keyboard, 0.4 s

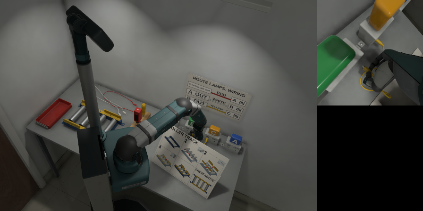R 330 1426 1023, -52 81 29, 73 59 -34, 1, tips 18 34 106, 19 56 108, 7 45 63. Base. Camera 1473, 5 73 68, 100 -7 0

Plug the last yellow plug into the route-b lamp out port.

> d4 f10 w7 x1 thumb -1 0 1
